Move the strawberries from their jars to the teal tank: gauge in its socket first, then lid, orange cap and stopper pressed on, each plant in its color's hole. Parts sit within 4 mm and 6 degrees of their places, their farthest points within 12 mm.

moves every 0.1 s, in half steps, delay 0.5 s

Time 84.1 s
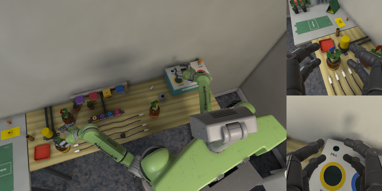C562 R569804466450554568580499560037t519474647i518527647m482526646r482474647e604788349 L389789338419557509511500599057t518537647i518463647m482463647r482537647e503777294

R410506435500480500500
R415504428498482501500
R419504423498482501500
R424504419500482500500
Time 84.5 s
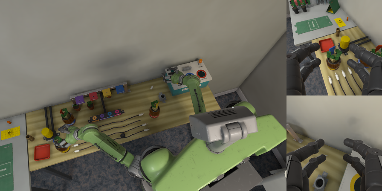C562 R544807456441555559570499572037t519474647i518527647m482526646r482474647e601789346 L389789338419557509511500599057t518537647i518463647m482463647r482537647e503777294

R427504417500482500500
R433506414500482500500
R435510410498482501500
R439516405498482501500
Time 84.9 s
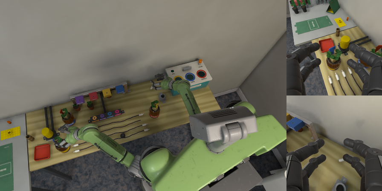C562 R524808442434555550560499580037t519474647i518527647m482526646r482474647e600789342 L389789338419557509511500599057t518537647i518463647m482463647r482537647e503777294

R446520404498482501500
R452526403500482500500
R456532403500482500500
R464538404498482501500
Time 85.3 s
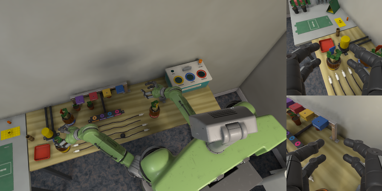C562 R510809427429556543551498586037t519474647i518527647m482526646r482474647e600789339 L389789338419557509511500599057t518537647i518463647m482463647r482537647e503777294

R470544403497482499500
R475550404500482500500
R478552405500480500500
R482558405498480501500
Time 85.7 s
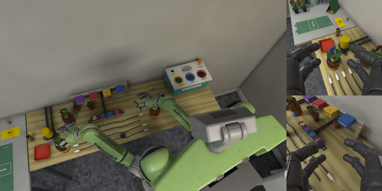C562 R496815404424556533539499592037t519474647i518527647m482526646r482474647e603790334 L389789338419557509511500599057t518537647i518463647m482463647r482537647e503777294

R483558407498482501500
R486554416498484501500
R490544431497486499500
R495532448499490498500
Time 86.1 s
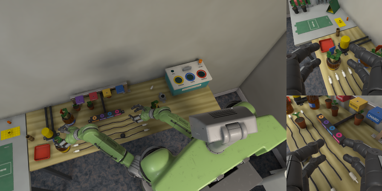C562 R490823386421557524528499596037t519474647i518527647m482526646r482474647e606791332 L389789338419557509511500599057t518537647i518463647m482463647r482537647e503777294

R497520465500494500500
R499510482
hold
hold
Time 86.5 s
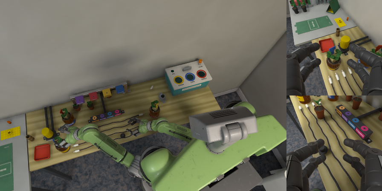C562 R486836365419557513515499599037t519474647i518527647m482526646r482474647e609793332 L389789338419557509511500599057t518537647i518463647m482463647r482537647e503777294

hold
hold
hold
R504498500
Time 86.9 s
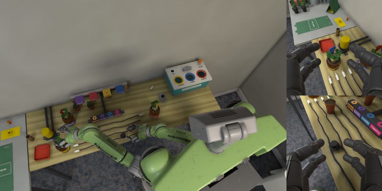C562 R484840359419557510511499599037t519474647i518527647m482526646r482474647e609794332 L389789338419557509511500599057t518537647i518463647m482463647r482537647e503777294

hold
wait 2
R492506502
R480514502500498500500
R465522503
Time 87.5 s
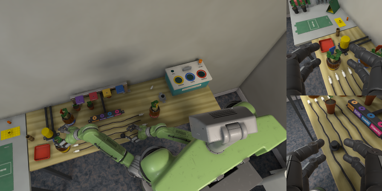C562 R485840359419557509511500599037t519474647i518527647m482526646r482474647e609794332 L389789338419557509511500599057t518537647i518463647m482463647r482537647e503777294

R456528503
R455530504
R461526503
R473518501
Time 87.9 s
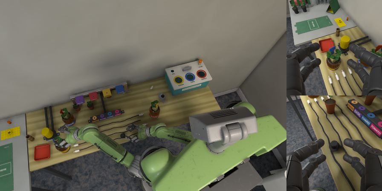C562 R483841359419557509511500599037t519474647i518527647m482526646r482474647e608794332 L389789338419557509511500599057t518537647i518463647m482463647r482537647e503777294

R485512501
hold
hold
hold
